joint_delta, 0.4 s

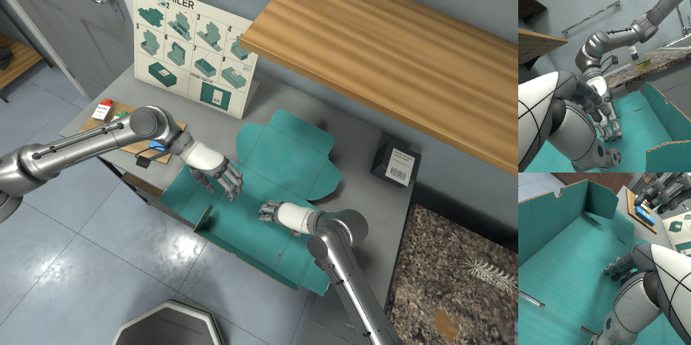R joints 44 55 -44 99 91 -63 -39, 634 -230 17, 2 2 -100, 20 98 2, 104, tips 9 -10 133, 25 113 135, 7 113 136, -11 113 132. L joints 64 33 -50 77 124 -62 -51, 642 -44 119, -24 -45 -86, 2 89 -47, 49, tips 13 -19 134, 25 -83 135, 6 -83 135, -11 -84 131. Torso joints 771. Base. Camera 452 -132 738, 41 2 -91, 31 -94 12

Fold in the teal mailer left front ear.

R508492481491486483506500t500500500i500500500m503497502r500500499 L453533539485465641463501t500500500i500500500m500500500r500500500 B500500500
